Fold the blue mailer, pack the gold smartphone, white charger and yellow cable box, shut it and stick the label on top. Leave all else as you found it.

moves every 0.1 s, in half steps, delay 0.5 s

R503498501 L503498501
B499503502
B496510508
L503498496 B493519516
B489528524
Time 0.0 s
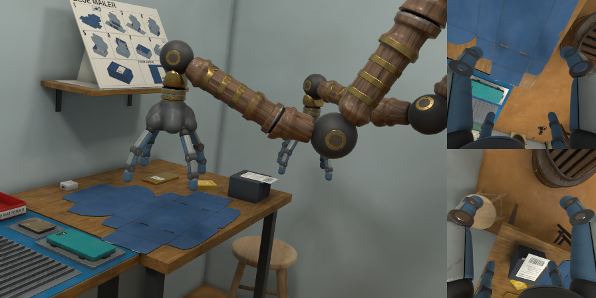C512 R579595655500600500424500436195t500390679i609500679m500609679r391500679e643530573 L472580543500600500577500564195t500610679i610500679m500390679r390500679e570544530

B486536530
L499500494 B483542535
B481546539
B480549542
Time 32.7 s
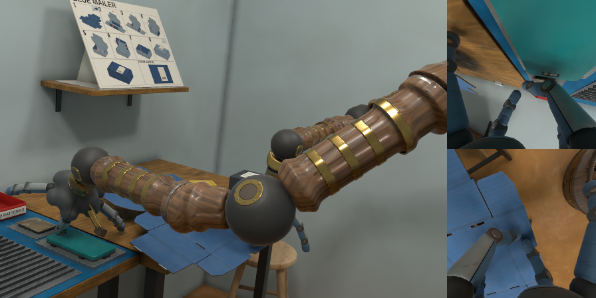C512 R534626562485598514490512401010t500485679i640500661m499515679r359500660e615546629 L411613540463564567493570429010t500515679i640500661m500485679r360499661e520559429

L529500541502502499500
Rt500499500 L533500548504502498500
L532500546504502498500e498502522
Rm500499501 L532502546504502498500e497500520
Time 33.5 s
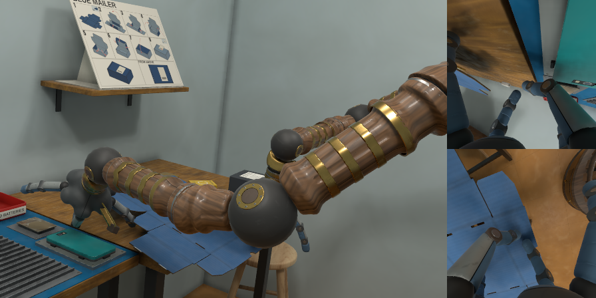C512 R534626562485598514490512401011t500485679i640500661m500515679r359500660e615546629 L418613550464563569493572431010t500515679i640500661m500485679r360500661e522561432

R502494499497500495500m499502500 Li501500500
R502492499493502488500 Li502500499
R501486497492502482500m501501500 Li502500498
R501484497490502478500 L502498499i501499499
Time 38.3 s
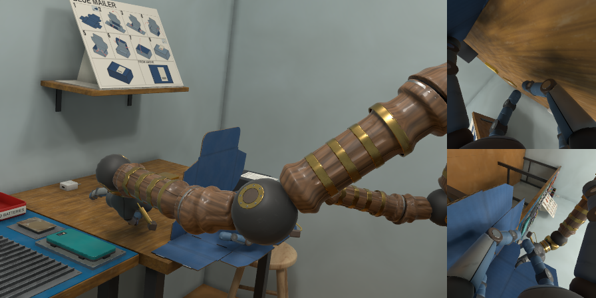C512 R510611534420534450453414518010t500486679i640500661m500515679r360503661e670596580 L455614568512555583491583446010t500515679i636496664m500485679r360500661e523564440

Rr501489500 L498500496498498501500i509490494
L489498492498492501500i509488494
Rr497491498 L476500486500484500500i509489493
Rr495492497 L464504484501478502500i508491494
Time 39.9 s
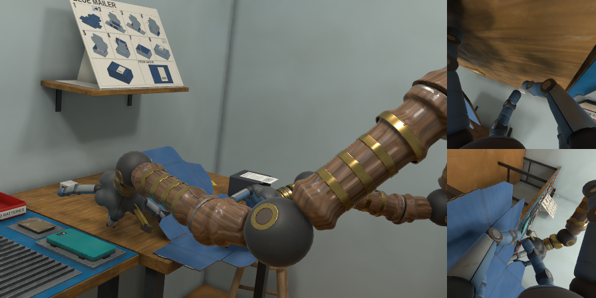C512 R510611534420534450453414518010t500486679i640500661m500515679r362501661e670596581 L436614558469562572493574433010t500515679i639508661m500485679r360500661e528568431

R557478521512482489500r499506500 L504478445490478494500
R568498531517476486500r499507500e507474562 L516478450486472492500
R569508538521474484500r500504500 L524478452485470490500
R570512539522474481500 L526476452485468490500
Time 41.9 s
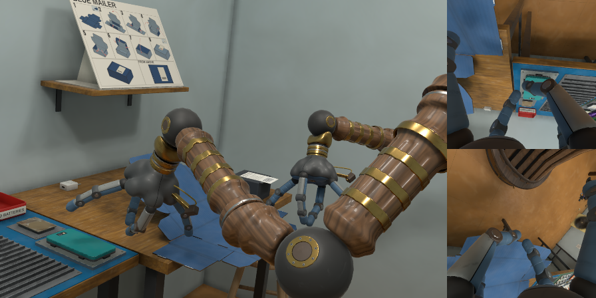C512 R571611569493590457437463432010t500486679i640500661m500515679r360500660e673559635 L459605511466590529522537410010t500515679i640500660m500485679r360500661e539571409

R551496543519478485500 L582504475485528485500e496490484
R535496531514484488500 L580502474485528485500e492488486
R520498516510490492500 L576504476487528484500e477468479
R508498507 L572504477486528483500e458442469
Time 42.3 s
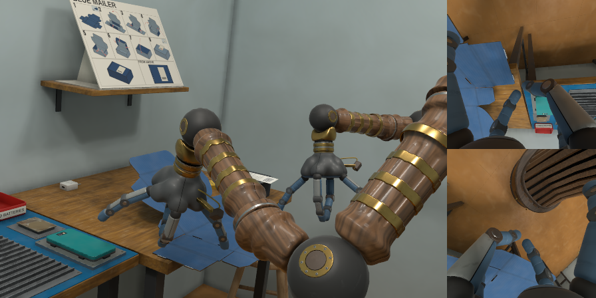C512 R585610581512596474449483416010t500486679i640500661m500515679r360500660e671547644 L479608506480595525505526404010t500515679i640500660m500485679r360500661e542571403

L571502475484528484500e447430470
L570500477485528485500e450436480
Re496508497 L568498478487528484500e449438487
L565498480487528484500e450440496
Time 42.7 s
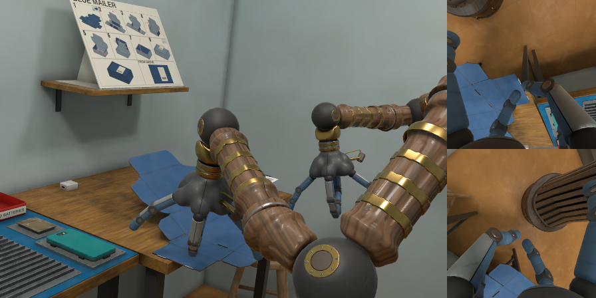C512 R595610590524596488461499408010t500486679i640500661m500515679r360500660e669537649 L497609500494598517487516402010t500515679i640500660m500485679r360500661e543570398

L564498483485526485500e447438507
L562498484485526485500e448440513
L560500485487528484500e447438520
L557498487488528486500e455454527
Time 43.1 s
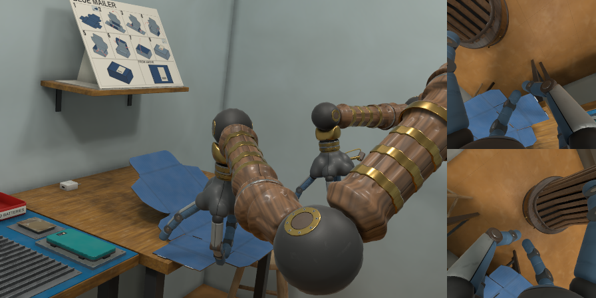C512 R595609590525596490461500408010t500486679i640500661m500515679r360500660e668536649 L512610495506600506468508406010t500515679i640500660m500485679r360500661e535557391

L546496488489522488500e467472527
L533498493492516490500e474478523
L519500497e484482516
L508498498499502498500
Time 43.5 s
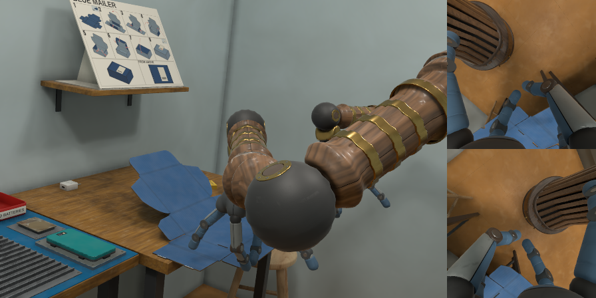C512 R595610590525596490461500408010t500486679i640500661m500515679r360500660e668537649 L526610490516599493450502413010t500515679i640500660m500485679r360500661e524544391

L504498498499500498500
hold
hold
hold
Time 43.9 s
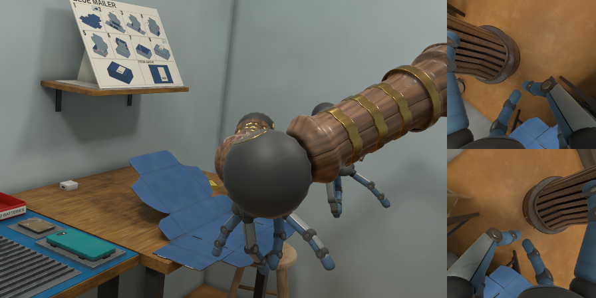C512 R595610590525596490461500408010t500486679i640500661m500515679r360500660e668537649 L535610488521596483437500422010t500515679i640500660m500485679r360500661e516536395

hold
R501500497 L500500500
hold
R501498497 L502500499
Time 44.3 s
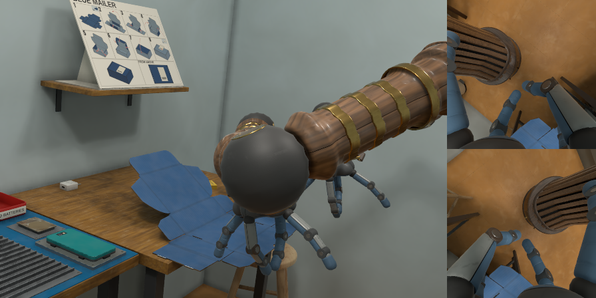C512 R595610590525596490461500408010t500486679i640500661m500515679r360500660e668537649 L535609488522596483437500422010t500515679i640500660m500485679r360500661e516535396

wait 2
R502508499 L504508498
R502518499 L504518500
R502530499 L507530501
R500538500500498500500 L508540502
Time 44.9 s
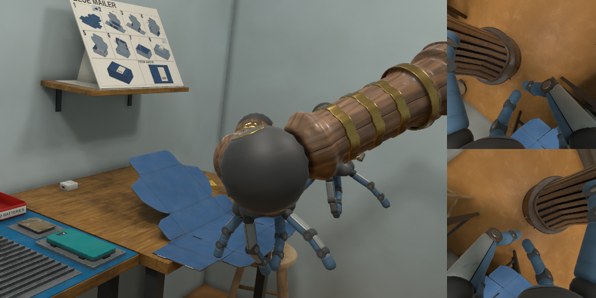C512 R595610590525596490461500408010t500486679i640500661m500515679r360500660e668537649 L535610488522596483437500422010t500515679i640500660m500485679r360500661e516535396

R496538497 L504538503500498500500
R493530495 L499528503
R486516492 L494516506
R479504491 L489506506
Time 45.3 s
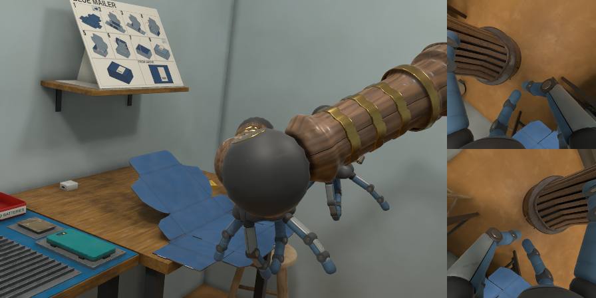C512 R595612590525596490461500408010t500486679i640500661m500515679r360500660e668538649 L536613488522596483437500422010t500515679i640500660m500485679r360500661e516536396

R476500493 L482500505501500502500
R477500495 L477498504
R477498496 L474498503
R476498497500502500500r500501500 L473498501500502500500
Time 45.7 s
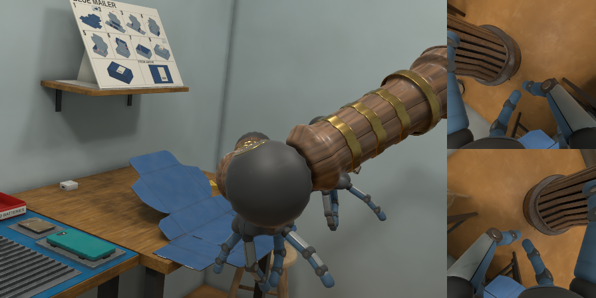C512 R594620589526596489462500407010t500486679i640500661m500515679r360500660e667541647 L536620489522596483438500422010t500515679i640500660m500485679r360500661e517540397

R476498497 L472498499
R477500495 L472498499
R476498493 L474498494
R475498491r499500500 L475500491
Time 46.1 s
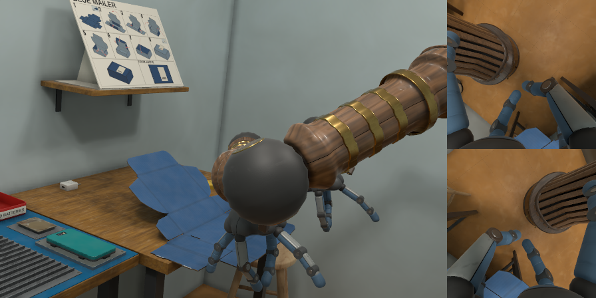C512 R588620588526596490462500407010t500486679i640500661m500515679r360500661e661542646 L531621490522596483438500422010t500515679i640500660m500485679r360500661e517539399

R475498491 L475500491
R476500490 L476498490
R483500494 L482498492
R488498495 L488498495
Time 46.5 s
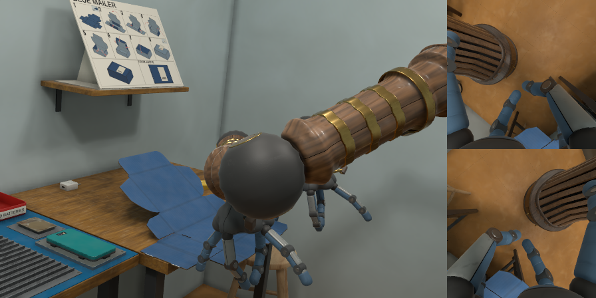C512 R583620587526596489461500408010t500486679i640500661m500515679r360500661e656543645 L525620490522596483437500422010t500515679i640500660m500485679r360500661e516538400

Rr503500501
Rr502500500
Rr500500499
hold
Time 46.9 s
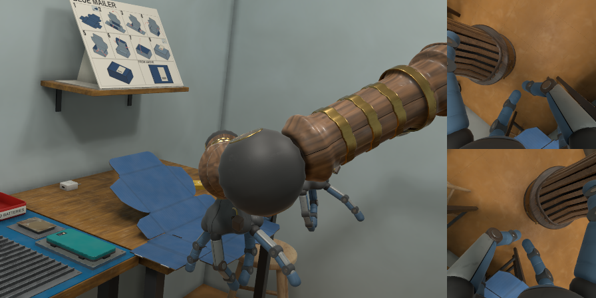C512 R577620586526596489461500408010t500486679i640500661m500515679r359500661e650544644 L519620488522596483437500422010t500515679i640500660m500485679r360500661e515536398

R502496499 L502496499
R506482499 L504480495
R511464496r498500499 L507462492501498502500
R506456485496506505500 L498454492504494503500
R493458474490512508500 L484456493506486506500
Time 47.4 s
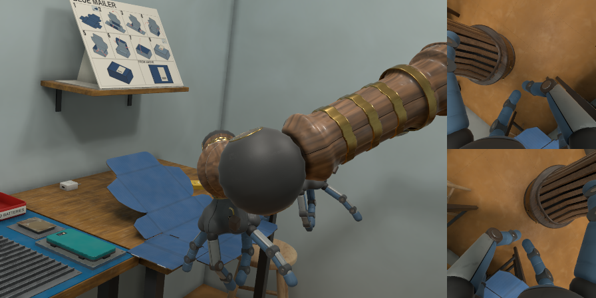C512 R576620585526596489461500408010t500486679i640500661m500515679r362500662e648544644 L518620488522596483437500422010t500515679i640500660m500485679r360500661e515536398

R473476464485518510500 L464474501510478510500
R457494455481522515500 L447492511513474511500
R451502452480526518500 L440498515514472513500e514508483
R449502453480526518500 L438498516515472515500e513508486
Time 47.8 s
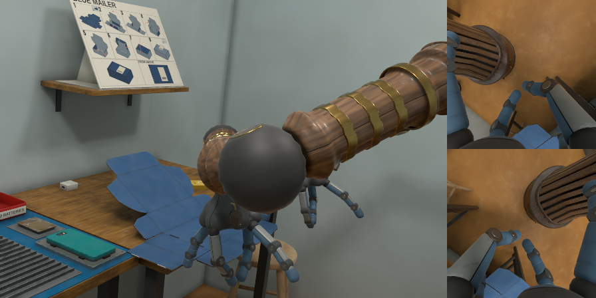C512 R577616585525596489461500408010t500486679i640500661m500515679r361500661e649543645 L518616487521596483438500422010t500515679i640500660m500485679r360500661e515534396

R446500452478526519500 L437498519515472515500e513512491
R444498453478526519500 L435498520515470515500e511516496
R445498455480526518500 L432498522515470515500
R445498455480526518500 L430496523515472515500
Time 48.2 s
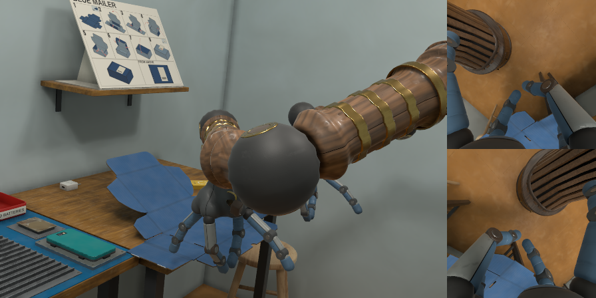C512 R571611577515596477450487414010t500486679i640500661m500515679r360500660e652548642 L511611488517598493450502413010t500515679i640500660m500485679r360500661e518533391

R443496454478526519500e514548458 L428494523515472515500
R443496454478526519500 L425494525516470516500
R442494457479526521500 L423494526516470516500
R443492458481526520500 L420492526516472516500
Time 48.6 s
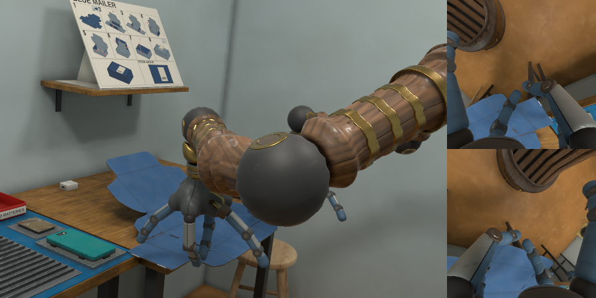C512 R558611566497592461438468429010t500486679i640500661m500515679r360500660e655558635 L496610492507600506470508405010t500515679i640500660m500485679r360500661e521536388

R443490458480528518500 L419492527515472515500e495514523
R440490458478528519500 L415490529515472515500e492512527
R439490460479526521500 L413488528516470516500e494518531
R440490462481526520500 L413488528516470516500e493518533
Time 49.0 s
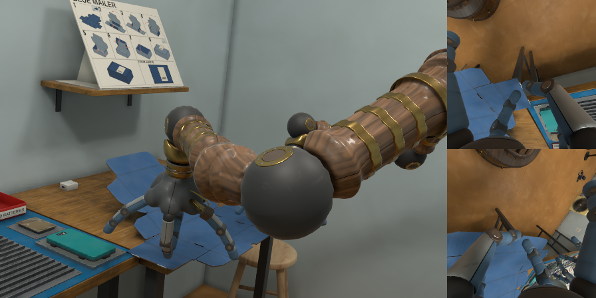C512 R544610555478584450431450448010t500486679i640500661m500515679r360500660e657568626 L479610498494598517490517402010t500515679i640500660m500485679r360500661e523540389

R444490465481526520500 L410486527514472517500e489514538
R451494465478526519500 L407484526514472517500e486512542
R462502473478524521500 L405482527516470516500e484510545
R472508479478522521500 L405482527516472516500
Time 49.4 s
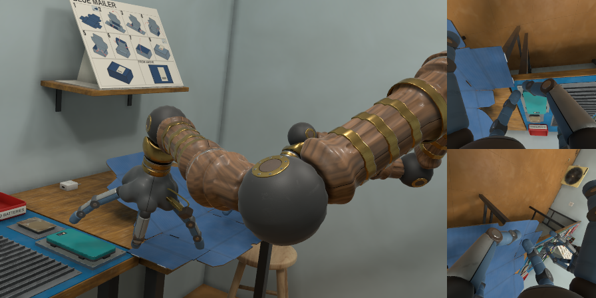C512 R530608546457571445430435471010t500486679i640500661m500515679r360500660e659579613 L459608504480595525510527404010t500515679i640500660m500485679r360500661e522543394

R481512483478518521500 L422486532515486515500
R487514484481516520500 L441492537515500515500
R493518492489512513500 L461502545517514514500
R498522496494506506500 L477510549516528512500e497504515
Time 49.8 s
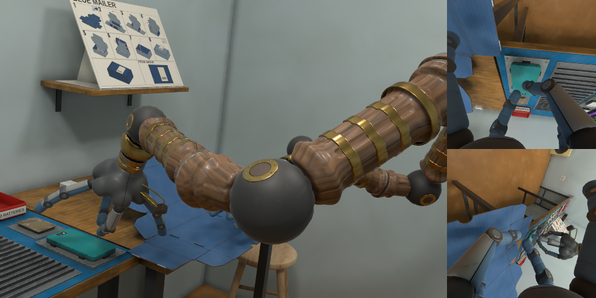C512 R517605538438556445436423495010t500486679i640500661m500515679r360500660e660589597 L438605510464589529527539412010t500515679i640500660m500485679r360500661e520546401

R502524499 L482512551516534512500e493496516
R503524501 L481512549516534512500
R503524501r500494500 L480514550517532511500
R503520501r499489499 L479518548517530511500
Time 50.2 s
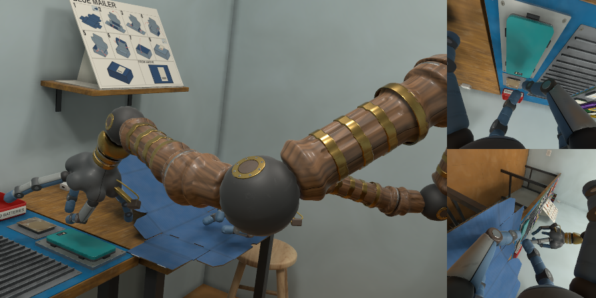C512 R511607534423536447449416516010t500486679i640500661m500515679r360500660e668594585 L420603517453581534532552421010t500515679i640500660m500485679r360500661e517547410

R502514499r497489498 L481526540512524509500
Rr495489497 L487530530508516507500
Rr493489495 L495528521505508504500
Rr493489495 L500520512
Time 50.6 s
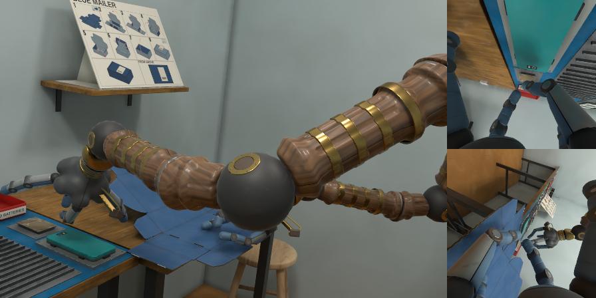C512 R510611534420533450453414519010t500486679i640500661m500515679r361505661e669594585 L414605528457573553510563423010t500515679i640500660m500485679r360500661e515547414

Rr493489495 L503510505
hold
hold
hold
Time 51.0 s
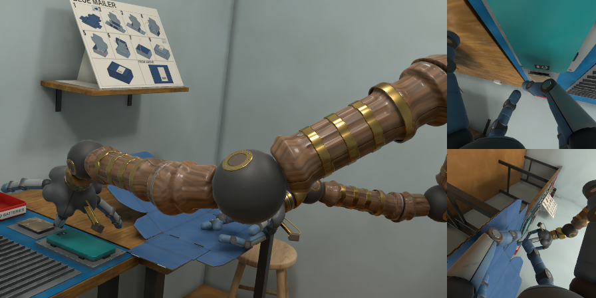C512 R510613534419533451454413517010t500486679i640500661m500515679r363507662e670594585 L410611537464565567493570429010t500515679i640500660m500485679r360500661e514549422

R503510501r496489497
Rr497489498
Rr498489499
Rr499489499 L504496503
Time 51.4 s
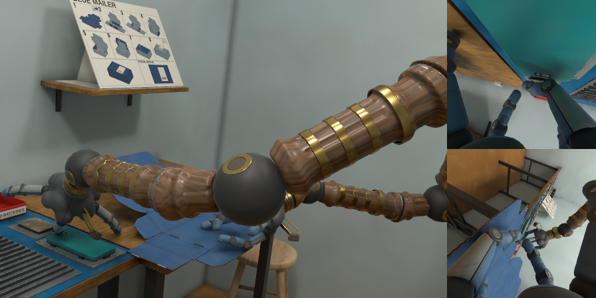C512 R510613534420533451454413516010t500486679i640500661m500515679r360506661e669594585 L409614538463564568491570429010t500515679i640500660m500485679r360500661e514550425

Rr500489499
Rr501489500
hold
Rr499489499
Rr496489498 L505498504
R503510496r494489497 L510498515
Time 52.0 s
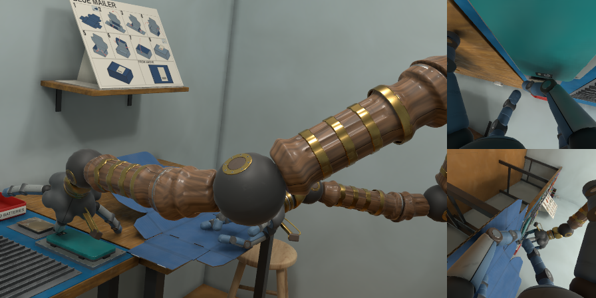C512 R510613534419533451454413516010t500486679i640500661m500515679r362507662e670594585 L410613538463564568491570429010t500515679i640500660m500485679r360500661e514550425

R503512496 L520500528502500499500e495498512
R504514498r493489495 L529502541
Rr495489496 L533502548502500499500
Rr497489497 L535502551504500498500
R502512499r499489499 L533502548504500495500
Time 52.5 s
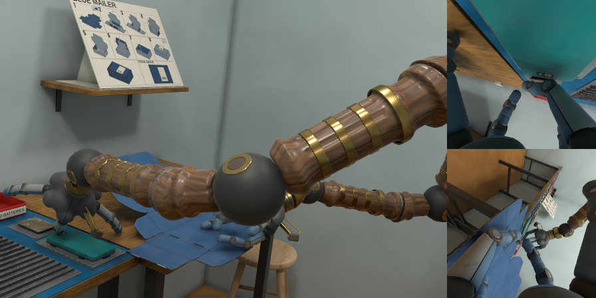C512 R510613534419533451454413516010t500486679i640500661m500515679r362507662e670594585 L410613539463564568491570429010t500515679i640500660m500485679r360500661e514550425

Rr500489499 L534502545506504494500
L534504541509508491500e498504526
Rr498489499 L531506535514512483500
Rr495489497 L530504529515516478500
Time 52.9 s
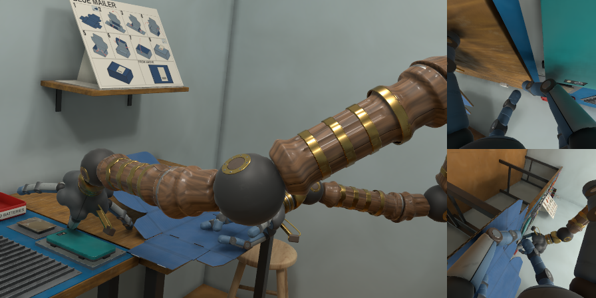C512 R510613534419533451455412515010t500486679i640500661m500515679r362507662e670594585 L416614548464563569492571430010t500515679i640500660m500485679r360500661e514551427

Rr494489497 L530502522514520476500
Rr493489496 L530498518513520479500
Rr493489495 L531494515508520482500i502499499
L534490516504522486500i502498499
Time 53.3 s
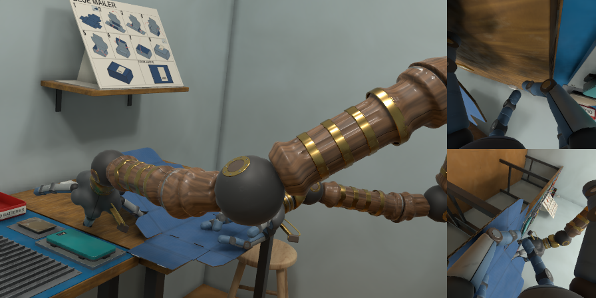C512 R510613534419533452455412515010t500486679i640500661m500515679r363507662e670594585 L423615558471561573494576435010t500515679i639500661m500485679r360500661e515553431

Rr495489496 L538486520502522492500i502498498
Rr496489497 L545486523500520496500i502498498
L548486526499518498500i501499499e494490515
Rr497489498 L549490523500512500500e498498501
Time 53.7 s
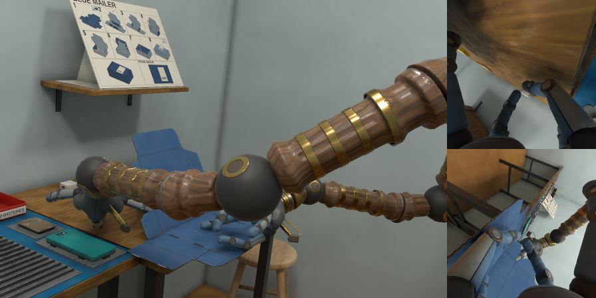C512 R510613534419533452455412515010t500486679i640500661m500515679r362507662e670594585 L430616563492556582499583444010t500515679i639501661m500485679r360500661e515554440

L551498513500506500500i503501498
L550506504499504498500i505502496
L547512495i507504495
L538514490i509505494
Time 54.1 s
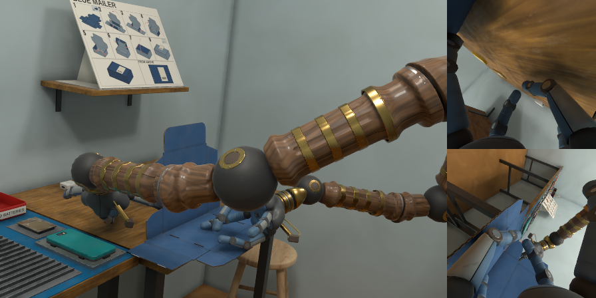C512 R510613534419533452455412515010t500486679i640500661m500515679r362507662e670594585 L439613567508555583494583445010t500515679i637499663m500485679r360500661e514552446

L526514490i510505493
L516508491i510503493
Li508502494
L506504499i508501494
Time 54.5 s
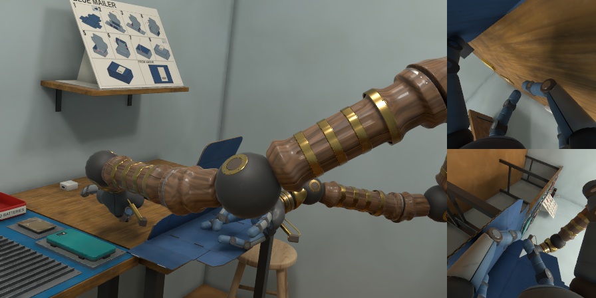C512 R510613534419533452455412515010t500486679i640500661m500515679r362507662e670594585 L449613570513555582492583445010t500515679i633499665m500485679r360500661e515554442

Li507500494
Li506500495
L496498502i505500496
L482494508i505501496
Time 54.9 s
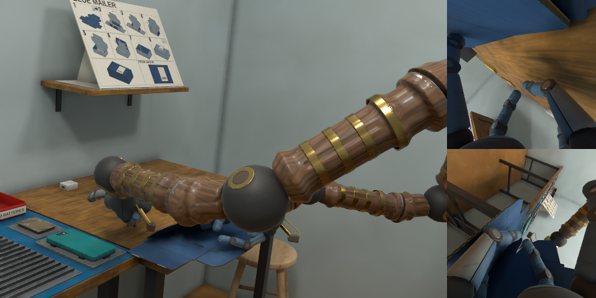C512 R510613534419533452455412515010t500486679i640500661m500515679r363507662e670594585 L454615568512555583493583445010t500515679i635501665m500485679r360500661e518558438

L456490508i505503497
L430492502i503504498
L418496488499498503500i502504499
L418504472497498504500i499502500
L427504451491494505500i498500501e473452533
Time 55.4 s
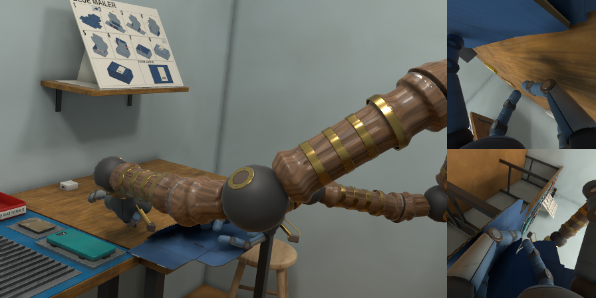C512 R510613534419533452455412515010t500486679i640500661m500515679r363507662e670594585 L454615568513555582493583445010t500515679i636499664m500485679r360500661e518558438

L440496433484488504500i498498501
L447486417479486507500i500497500
L454484413476486506500i501497499
L462480418478484505500i502499499e487474434
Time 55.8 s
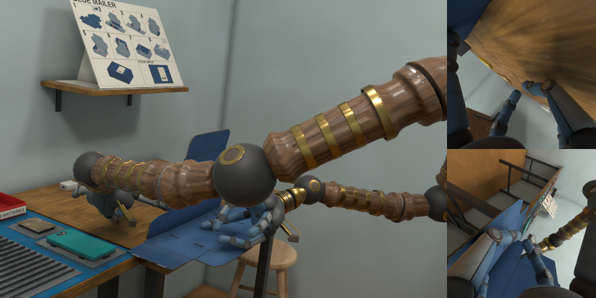C512 R510613534419533452455412515010t500486679i640500661m500515679r363507662e670594585 L440614568513555582492583445010t500515679i640502661m500485679r360500661e513550450

L476478427477482504500i502500499
L497474437474480503500
L527468453476478502500
L546464463477478499500
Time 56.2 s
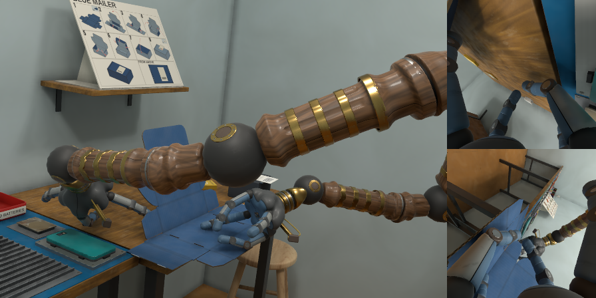C512 R510613534419533452455412516010t500486679i640500661m500515679r363507663e670594585 L425614554505564577494577437010t500515679i638501662m500485679r360500661e508543448

Rr497489498 L555462467476476497500
L559460470475474500500e492452448
L560460472475476500500e489448460
L554462475477478496500e488454479
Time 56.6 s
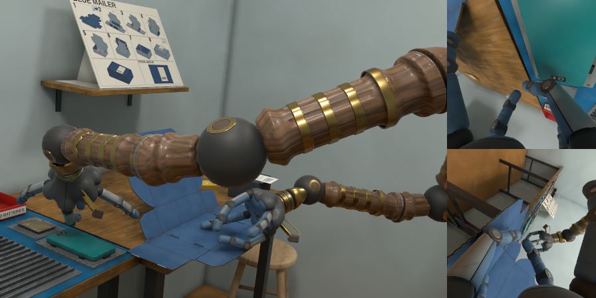C512 R510613534419533452455412515010t500486679i640500661m500515679r362507662e670594585 L419610537494576564501564423010t500515679i640500661m500485679r360500661e507538430

L540470482484484495500e491466491
Rr498489498 L525482488489490497500
hold
L504496503
